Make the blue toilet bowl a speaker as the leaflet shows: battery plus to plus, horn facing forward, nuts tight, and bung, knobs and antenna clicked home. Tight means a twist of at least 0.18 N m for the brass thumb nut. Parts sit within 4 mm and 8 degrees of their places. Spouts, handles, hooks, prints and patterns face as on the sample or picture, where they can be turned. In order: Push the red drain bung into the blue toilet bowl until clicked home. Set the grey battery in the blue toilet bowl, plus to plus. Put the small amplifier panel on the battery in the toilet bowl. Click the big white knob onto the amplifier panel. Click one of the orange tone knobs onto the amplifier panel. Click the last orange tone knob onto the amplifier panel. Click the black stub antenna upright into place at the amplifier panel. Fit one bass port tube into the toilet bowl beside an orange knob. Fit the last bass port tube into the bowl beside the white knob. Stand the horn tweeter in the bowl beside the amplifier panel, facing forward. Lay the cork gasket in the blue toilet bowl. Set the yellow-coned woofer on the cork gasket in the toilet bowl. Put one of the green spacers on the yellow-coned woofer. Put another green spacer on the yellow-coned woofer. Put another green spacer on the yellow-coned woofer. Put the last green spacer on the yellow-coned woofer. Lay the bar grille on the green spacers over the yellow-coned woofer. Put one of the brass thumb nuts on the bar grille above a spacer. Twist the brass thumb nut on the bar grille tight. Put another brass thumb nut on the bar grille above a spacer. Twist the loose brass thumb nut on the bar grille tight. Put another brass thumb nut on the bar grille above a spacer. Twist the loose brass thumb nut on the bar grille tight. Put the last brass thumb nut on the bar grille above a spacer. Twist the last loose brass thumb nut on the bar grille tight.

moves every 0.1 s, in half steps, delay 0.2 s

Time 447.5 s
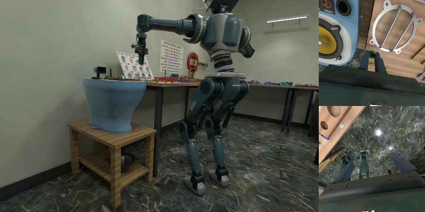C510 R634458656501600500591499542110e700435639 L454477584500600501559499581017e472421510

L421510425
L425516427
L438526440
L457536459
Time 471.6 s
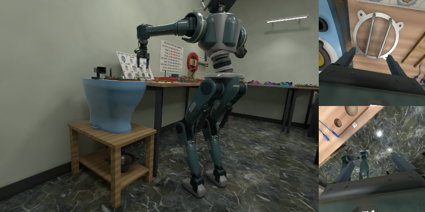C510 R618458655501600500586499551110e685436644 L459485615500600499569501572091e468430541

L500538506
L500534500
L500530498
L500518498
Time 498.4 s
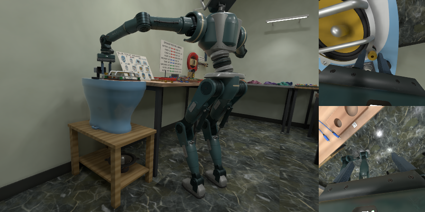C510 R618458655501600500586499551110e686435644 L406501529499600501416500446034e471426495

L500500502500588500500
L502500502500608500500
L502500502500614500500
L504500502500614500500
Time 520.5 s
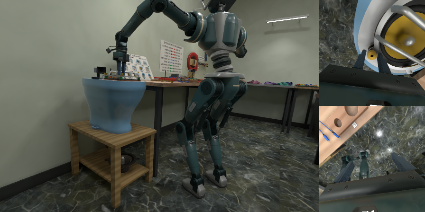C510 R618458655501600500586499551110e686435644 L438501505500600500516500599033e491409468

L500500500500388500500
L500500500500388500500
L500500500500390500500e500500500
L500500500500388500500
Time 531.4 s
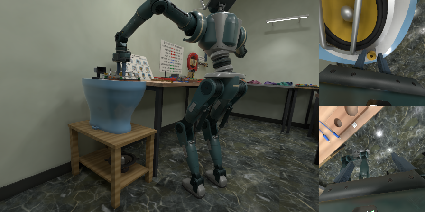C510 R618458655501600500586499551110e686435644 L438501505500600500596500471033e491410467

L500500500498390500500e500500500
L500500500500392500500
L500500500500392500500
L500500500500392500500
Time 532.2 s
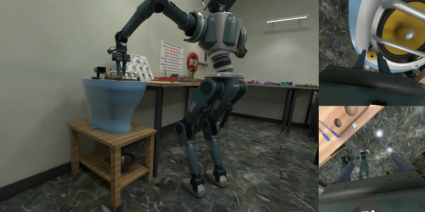C510 R618458655501600500586499551110e686435644 L438501505500600500534500594033e490409468

L500500500500392500500
L500500500500400500500
L500500500500436500500
L500500500500482500467
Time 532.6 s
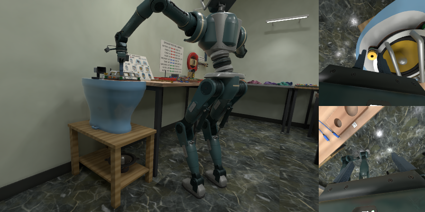C510 R618458655501600500586499551110e686435644 L438501505500600500457500590033e490408468

L500500500500540500500e504508494
L500500500500584500500
L502500500500602500500
L502500500500604500500
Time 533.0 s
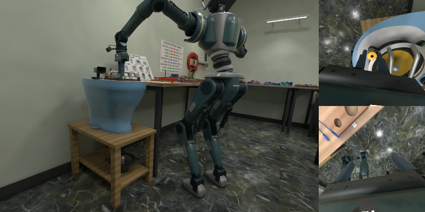C510 R618458655501600500586499551110e686435644 L437501505500600500459500591026e490409468

L500500500500604500500
L500500500502604500500
L500500500502604500500e502508496
L500500500500606500500
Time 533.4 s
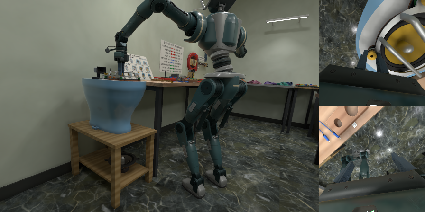C510 R618458655501600500586499551110e686435644 L437501505500600500534500594025e490409468

L502500500500606500500
L502500500502604498500
L502500500500604498500
L500500500500604498500e502510496
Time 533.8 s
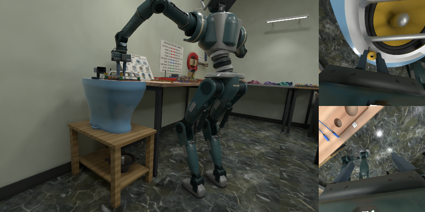C510 R618458655501600500586499551110e686435644 L437501505499600500594501534025e491410467

L500500500500594498500
L502500500500582498500
L502500500500576498500
L502500500500576498500
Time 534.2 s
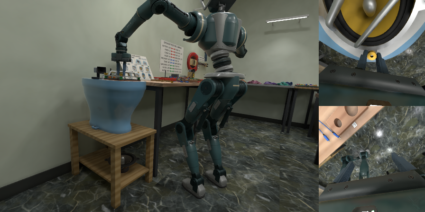C510 R618458655501600500586499551110e686435644 L438501505499600500596501473025e491411467

L502500500500578498500
L500500500500494500500
hold
hold
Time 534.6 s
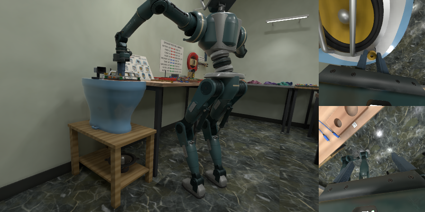C510 R618458655501600500586499551110e686435644 L438501505500600500571500430025e491411467

hold
hold
L500500500500516500500
L500500500500530500500
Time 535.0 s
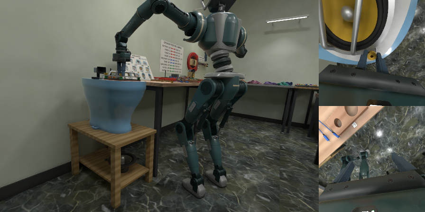C510 R618458655501600500586499551110e686435644 L438501505500600500583500444025e491410467

L500500500500524500500
hold
hold
L500500500500512500500
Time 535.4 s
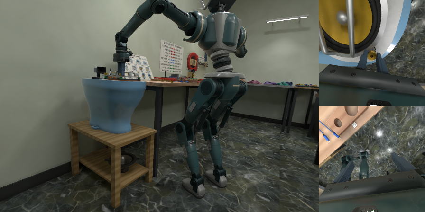C510 R618458655501600500586499551110e686435644 L438501505500600500574500432024e491410467

L500500500500520500500
L500500500500516500500
hold
hold
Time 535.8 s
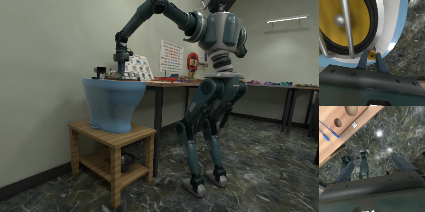C510 R618458655501600500586499551110e686435644 L438501505500600500567500426024e491410467

L500500500500512500500
L500500500500522500500
L500500500500516500500
hold
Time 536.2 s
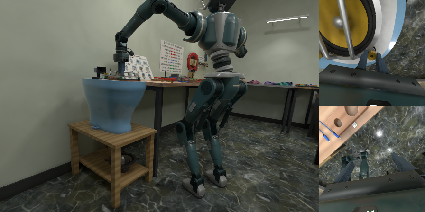C510 R618458655501600500586499551110e686435644 L437501505500600500561500421024e491410467

hold
L500500500500502500513
hold
L500498500
L500498500500502500500
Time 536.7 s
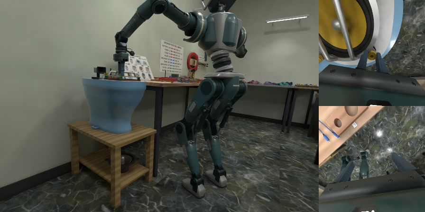C510 R618458655501600500586499551110e686435644 L437501505500600500559500419033e491410467

hold
hold
L500482500
L500464500e515500487
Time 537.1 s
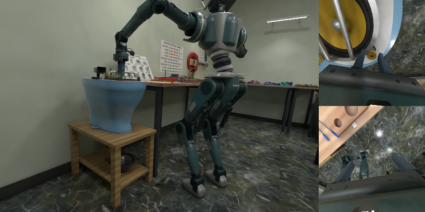C510 R618458655501600500586499551110e686435644 L437501505500600500559500419036e491410467

L502448502500498500500
L504442506500496500507
L518450527500492500500
L535464554500486500500
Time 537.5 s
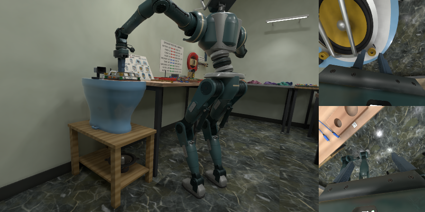C510 R618458655501600500586499551110e686435644 L438492506499600500559501419036e494409464

L547478575500482500500
L555488586500480500500
L558494590500480500500
L558496590500478500500
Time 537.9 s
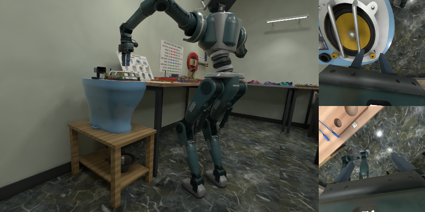C510 R618458655501600500586499551110e686435644 L446485518499600500568501426043e493408465

L560498590500478498500
L560500590500480498500
L562500588500480500500
L566500587502480500500
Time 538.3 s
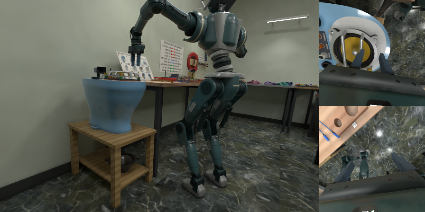C510 R618458655501600500586499551110e686435644 L459485538499600500578500438043e485412472

L569500583502480500500
L573500581500480500500
L577502575500480498500
L579500571500480498500
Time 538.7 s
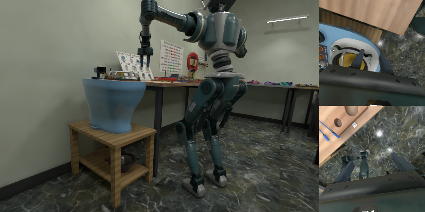C510 R618458655501600500586499551110e686435644 L473485556499600500586501450043e476419484

L584500566500480500500
L582500560500482500500e470532584
L573500547500484500500e477522573
L562500536502486500500
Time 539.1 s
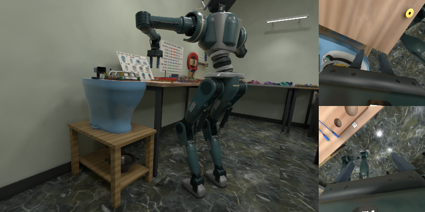C510 R618458655501600500586499551110e686435644 L491485571499600500593500462043e469427502

L566502532500486498500
L574504535500484498500
L583510542500480500500
L587518542500480500500
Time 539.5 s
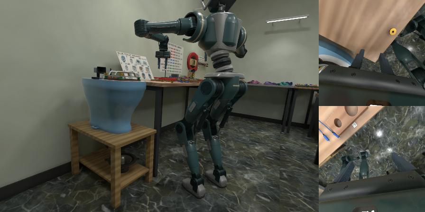C510 R618458655501600500586499551110e686435644 L506485579500600500596500473043e466432518

L570530535500482500500
L547538523500486500500
L521540509502492498500
L506538502
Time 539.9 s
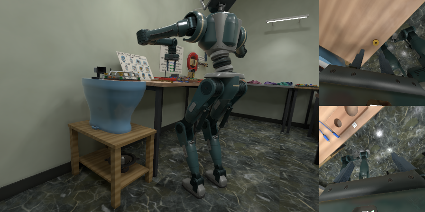C510 R618458655501600500586499551110e686435644 L522490587499600499599501486043e469441537

L500536500
L500532500500500500500
L500520500
hold
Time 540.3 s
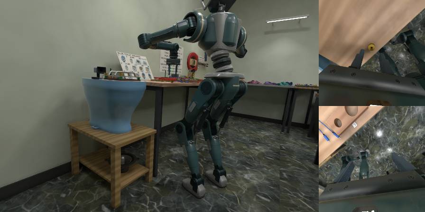C510 R618458655501600500586499551110e686435644 L523498588500600500599500488043e470444536

hold
hold
hold
L500514500
L500528500500500500493
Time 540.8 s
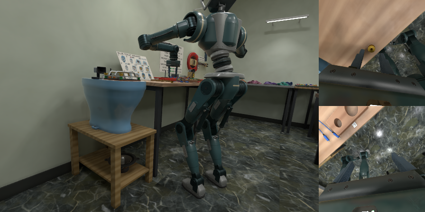C510 R618458655501600500586499551110e686435644 L523500588500600500599500488043e470445536

L500538500e502508498
L500542502
L500536502
L500526500
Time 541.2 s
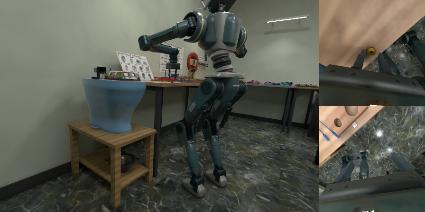C510 R618458655501600500586499551110e686435644 L523507588500600500599500488036e471447536

L500514498
hold
L500500500
L500500500500500500473
